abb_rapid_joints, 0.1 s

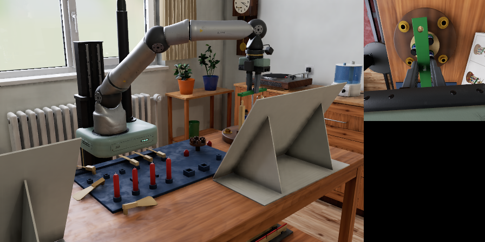R joints -9 47 54 58 -35 91 -43, 558 347 200, -1 0 -100, 100 9 -1, 21. Torso joints 436. Base. Camera 1387 -678 431, -75 61 -26, 63 77 -1
MoveAbsJ [-9.2,46.5,53.8,57.7,-35.5,90.6,-42.7], vmax, fine, tool0;
g_MoveTo 21.4;
Set_torso [435.6];
Set_base [0.0,0.0,0.0];

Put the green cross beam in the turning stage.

MoveAbsJ [-8.9,46.6,53.7,58.6,-35.5,89.8,-42.5], vmax, fine, tool0;
g_MoveTo 0.2;
Set_base [0.0,0.1,0.0];
